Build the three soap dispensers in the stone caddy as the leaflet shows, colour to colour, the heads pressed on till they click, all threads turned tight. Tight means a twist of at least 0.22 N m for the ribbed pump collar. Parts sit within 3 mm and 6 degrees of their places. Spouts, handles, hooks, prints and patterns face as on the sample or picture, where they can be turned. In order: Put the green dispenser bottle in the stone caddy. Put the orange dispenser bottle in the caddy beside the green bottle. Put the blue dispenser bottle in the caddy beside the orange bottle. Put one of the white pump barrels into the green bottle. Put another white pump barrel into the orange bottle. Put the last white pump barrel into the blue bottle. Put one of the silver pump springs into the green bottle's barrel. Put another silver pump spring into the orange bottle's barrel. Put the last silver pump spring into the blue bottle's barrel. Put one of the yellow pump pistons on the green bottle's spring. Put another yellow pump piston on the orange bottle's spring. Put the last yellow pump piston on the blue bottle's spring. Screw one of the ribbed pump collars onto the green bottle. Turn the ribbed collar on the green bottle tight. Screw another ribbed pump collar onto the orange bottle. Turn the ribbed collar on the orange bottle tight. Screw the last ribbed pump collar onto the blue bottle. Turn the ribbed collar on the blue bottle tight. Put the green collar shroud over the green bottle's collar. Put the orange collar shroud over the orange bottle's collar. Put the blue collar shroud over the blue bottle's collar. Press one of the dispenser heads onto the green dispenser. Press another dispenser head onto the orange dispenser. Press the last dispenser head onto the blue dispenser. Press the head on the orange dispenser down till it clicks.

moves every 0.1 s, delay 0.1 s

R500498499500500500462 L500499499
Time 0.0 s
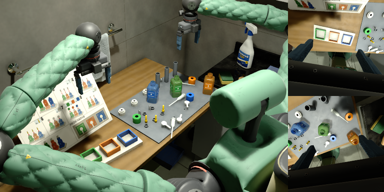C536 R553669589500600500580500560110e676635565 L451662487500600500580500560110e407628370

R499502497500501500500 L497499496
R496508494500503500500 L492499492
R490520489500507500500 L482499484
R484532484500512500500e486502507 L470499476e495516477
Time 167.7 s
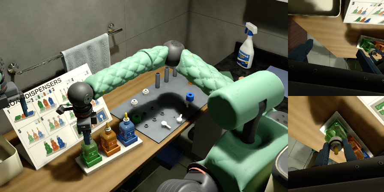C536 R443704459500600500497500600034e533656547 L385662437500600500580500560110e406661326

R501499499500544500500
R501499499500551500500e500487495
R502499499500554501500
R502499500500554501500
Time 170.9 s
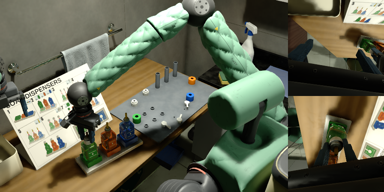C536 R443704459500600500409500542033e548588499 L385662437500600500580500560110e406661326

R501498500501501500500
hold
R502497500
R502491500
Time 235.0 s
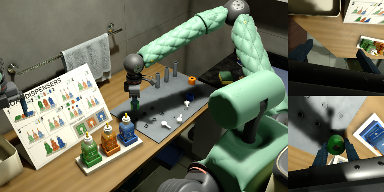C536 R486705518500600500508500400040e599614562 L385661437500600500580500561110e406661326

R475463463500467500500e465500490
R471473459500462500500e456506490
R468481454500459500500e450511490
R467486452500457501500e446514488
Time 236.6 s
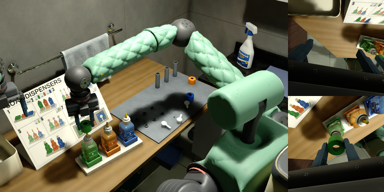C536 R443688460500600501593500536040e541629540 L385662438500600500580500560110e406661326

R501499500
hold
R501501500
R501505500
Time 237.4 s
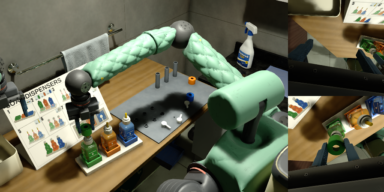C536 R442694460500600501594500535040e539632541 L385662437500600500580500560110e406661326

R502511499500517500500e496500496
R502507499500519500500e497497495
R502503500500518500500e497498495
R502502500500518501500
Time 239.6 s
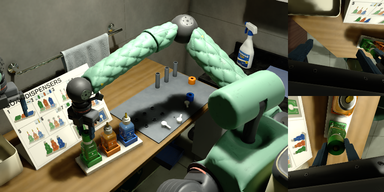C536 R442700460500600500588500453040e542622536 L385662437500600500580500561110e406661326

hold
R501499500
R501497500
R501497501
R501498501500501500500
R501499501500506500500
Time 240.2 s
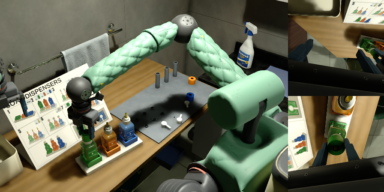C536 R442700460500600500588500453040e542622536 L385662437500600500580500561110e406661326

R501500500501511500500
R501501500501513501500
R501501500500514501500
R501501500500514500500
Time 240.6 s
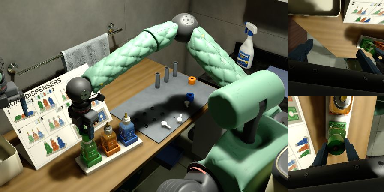C536 R442700461500600500580500440040e542620535 L385661437500600500580500560110e406661326

R501500500500513500500
R501500500500508500500
hold
hold
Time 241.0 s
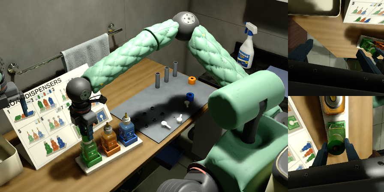C536 R442700461501600500570500429040e542619534 L385662437500600500580500560110e406661326

R502500500500501501500
R502502500500507501500
R501505500500513500500
R501506499500514500500e494498491
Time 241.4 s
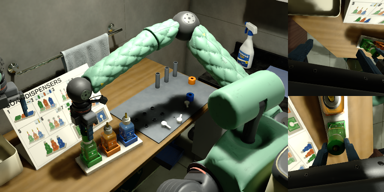C536 R442701461500600500565500424040e543618533 L385661437500600500580500560110e406661326

R501507499501513500500e494498492
R501507500501512500500e494500494
R501507501500513501500e494501494
R501507500500515501500
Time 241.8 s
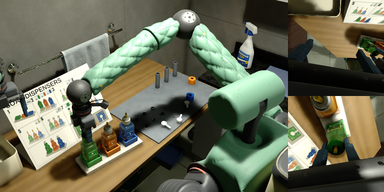C536 R442703460501600500549500413040e543615531 L385662437500600500580500560110e406661326

R501506500501514501500
R501504500501508500500
hold
hold
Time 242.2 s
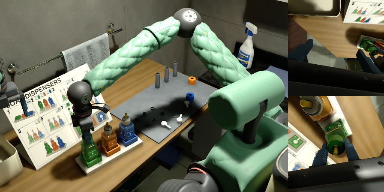C536 R442704460500600500535500406040e543614529 L385661437500600500580500560110e406661326

R501499500500500500500
hold
hold
hold
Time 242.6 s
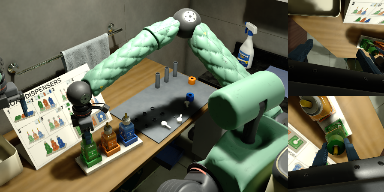C536 R442704460501600499535499406040e543614529 L385662437500600500580500561110e406661326

hold
hold
R501499500500500501519
hold
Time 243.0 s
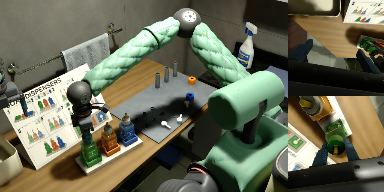C536 R442704460500600500535499406040e543614529 L385662437500600500580500560110e406661326

hold
hold
hold
hold
hold
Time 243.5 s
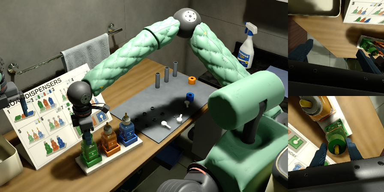C536 R442704460500600500535500406059e543614529 L385662437500600500580500560110e406661326

hold
R502497500
R502491500
R502482500
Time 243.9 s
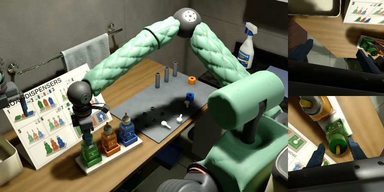C536 R442703461500600500535500406059e544613529 L385662437500600500580500560110e406661326

R505468504500499500500
R511459510500498500500
R522460523500497500500
R532468536500495500500e534494524
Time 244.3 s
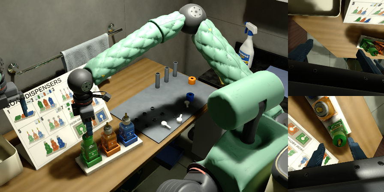C536 R446689465500600500538500407059e552609533 L385662437500600500580500560110e406661326

R539483545500493500500e538500531
R541496546500493500500e537508534
R540505547500493499500e537513535
R540509547500493499500e538516534
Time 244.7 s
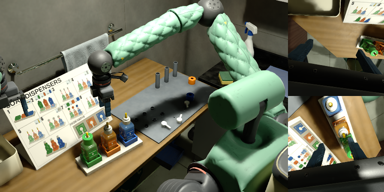C536 R465686488500600499548500412059e572609548 L385661438500600500580500561110e406661326

R540511546500493500500e539518533
R542511547501493500500e542518532
R542510546501493500500e542519528
R541510545500493500500e543520526
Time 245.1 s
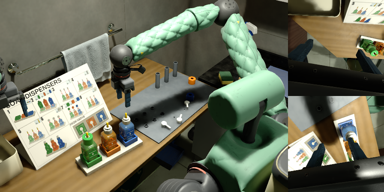C536 R480691505499600500556500417059e593615561 L385661437500600500580500560110e406661326

R541511547500492499500e544523525
R540510546500492499500e543522521
R540511547500493500500e546523519
R541510546500493500500e546524517
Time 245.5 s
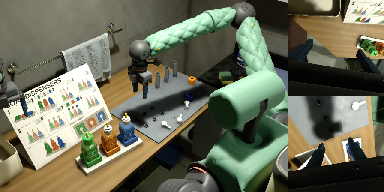C536 R498696525500600499565500424059e615624570 L385662437500600500580500561110e406661326

R541510547501493500500e546525514
R541511547501493500500e546525512
R540511546500493500500e545525509
R541510546500493500500e544525506
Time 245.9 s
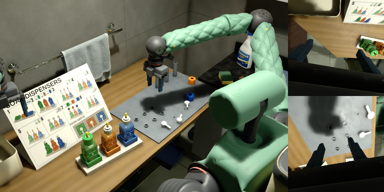C536 R515701546499600500573500432059e638635575 L385661437500600500580500560110e406661326

R542511547501493499500e544526504
R541510547501493500500e541525502
R540510546500493500500e539524500
R540511547500493500500e538523498
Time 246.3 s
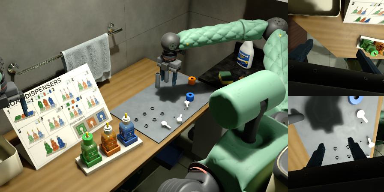C536 R532706566499600500580500440059e659645575 L385661437500600500580500560110e406662326

R540511546501493500500e535524497
R540510546501493500500e532523496
R541510546500493500500e531520494
R540511546500493500500e527519494
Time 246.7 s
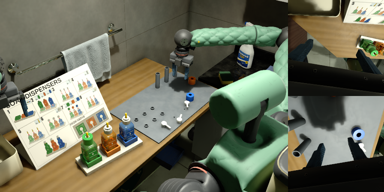C536 R549711586499600500586501449059e676655573 L385662437500600500580500561110e406662326

R539513545501493500500e524519494
R535516541501494500500e520518495
R528521531501495499500e512517498
R517522519e506511500
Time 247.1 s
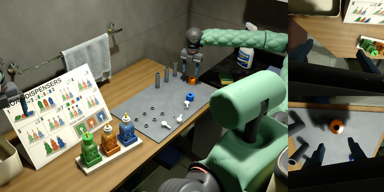C536 R564719603499600500590500457059e686663570 L385661437500600500580500561110e406662326

R509519510500499500500
R503512502
R501505499
R500500499
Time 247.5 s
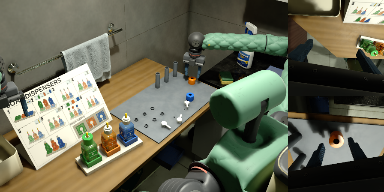C536 R566725606500600500591500458059e688666569 L385661438500600500580500560110e406662326

hold
hold
R501505499
R501510499501500500500
R502513499
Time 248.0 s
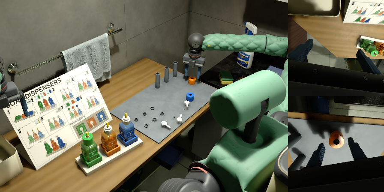C536 R566727605500600500591500458059e688666570 L385661437500600500580500560110e406662326

R501513499
R501511499
R501507500
R501503500
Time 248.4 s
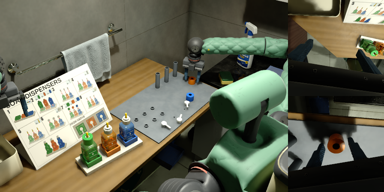C536 R566732605500600501591500458059e688668570 L385661438500600500580500560110e406662326

hold
R501499499
hold
R501499500500500500493
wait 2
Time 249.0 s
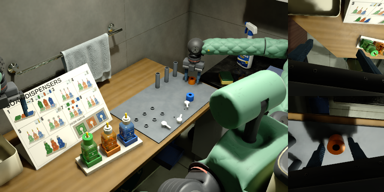C536 R566733606500600501591500458052e688668570 L385661437500600500580500561110e406662326

R501499499500500500493
hold
R501499499500500500493
hold
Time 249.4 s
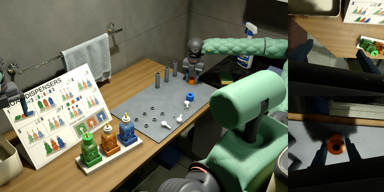C536 R566733605500600501591500458040e688668570 L385661437500600500580500560110e406662326

R501499500500500500493
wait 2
R501498499
R500492499
R498485497500499500500e494493502
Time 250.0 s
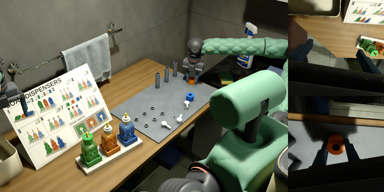C536 R566732605500600501591500458040e688668570 L385661438500600500580500560110e406662326

R491478487500497500500e490488503
R482473475500496500500e484485505
R472475463500494500500e476483508
R466479456500492500500e470482510
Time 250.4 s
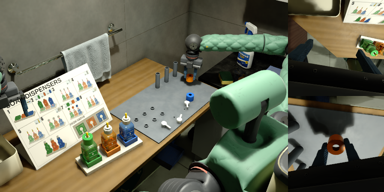C536 R558722596500600501593500463040e683662571 L385661437500600500580500561110e406662326

R464482452500492500500e466482511
R464483453499492500500e463483511
R463482452499492500500e460480510
R465483454500492500500e459482509
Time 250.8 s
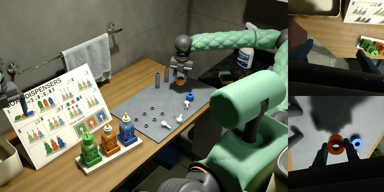C536 R542715576501600501597500475040e669654575 L385662437500600500580500560110e406662326

R464482452500492501500e456479507
R464483452499492501500e454480506
R465483454499492500500e453481505
R465483454500491500500e450482503
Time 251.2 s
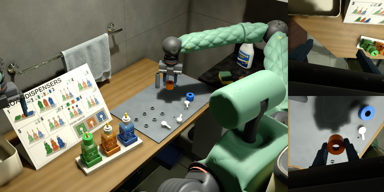C536 R526708555500600501599500487040e650644577 L385662437500600500580500561110e406662326

R465483454500492501500e449482500
R465483453499492501500e448482498
R464482453500492500500e445482497
R464482452500492500500e445483495
